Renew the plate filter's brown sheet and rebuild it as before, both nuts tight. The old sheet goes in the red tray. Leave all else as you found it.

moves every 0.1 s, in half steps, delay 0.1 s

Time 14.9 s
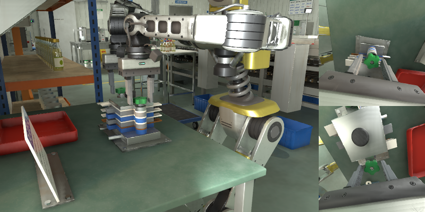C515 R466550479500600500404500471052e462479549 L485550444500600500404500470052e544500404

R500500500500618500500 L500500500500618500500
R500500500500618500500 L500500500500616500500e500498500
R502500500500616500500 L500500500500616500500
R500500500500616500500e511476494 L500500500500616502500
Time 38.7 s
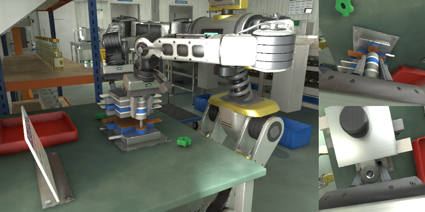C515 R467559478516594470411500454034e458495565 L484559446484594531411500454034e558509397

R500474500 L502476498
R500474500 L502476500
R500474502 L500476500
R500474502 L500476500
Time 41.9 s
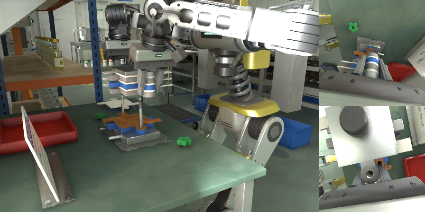C515 R476539454516594470411500454034e463485540 L493539422484594531411500454034e573501391

R535500405e534508407 L535500403
R534502407e540512410 L535504405
R531516412e545516417 L532516410
R530534420 L530534418
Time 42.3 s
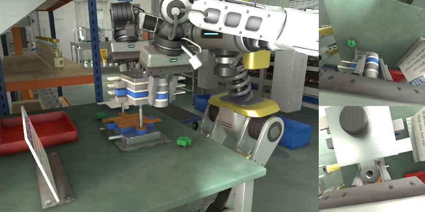C515 R484540433515594471411500454034e472487519 L501540401484594531411500454034e581502390

R524558439 L524558438
R518576461 L518576459
R513584474 L514584472
R510584480 L510584478
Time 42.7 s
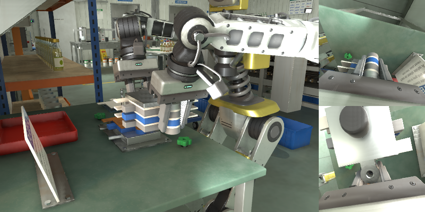C515 R488552422516594471411500454034e478495510 L505552390484594531411500454034e584506390

R510582482 L510582480e502522502
R509576485498500500500 L509576483e498518502
R506558491 L506558489e498514502
R503542496 L503540494
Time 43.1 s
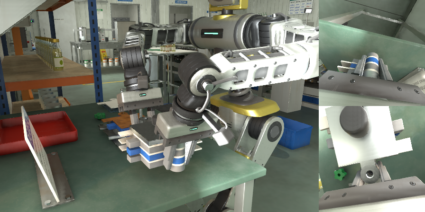C515 R490571417516594470411500454034e483506505 L507571385484594531411500454034e585511390

R502528500 L502526498
R500520502 L502520500
R500510502 L500510500498498500500
R500504500500500500520
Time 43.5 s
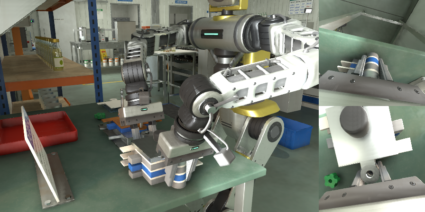C515 R491579417516594470412500453034e485511504 L508579385484594531411500454034e584514391

hold
hold
hold
hold
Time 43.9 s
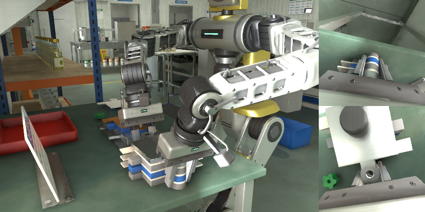C515 R491579417516594470412500453042e485511504 L508579385484594530411500454034e584514391

hold
hold
hold
R499480504
R497456507
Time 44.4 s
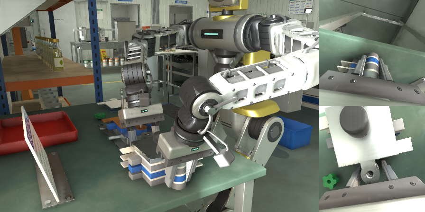C515 R491579417516594470412500453054e485511504 L508579385484594530411500454034e584514391

R491432513
R494418519500504500497
R507426536504522499500
R525448552510542500497
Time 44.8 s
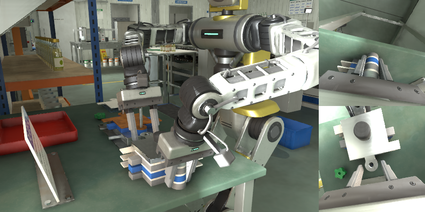C515 R490566420515594470411500455051e480502508 L508579385484594530411500454034e584514391

R534474564512558500500e482430531
R540494569510566500497e493430525
R539502571508568502500
R536502568506568501496
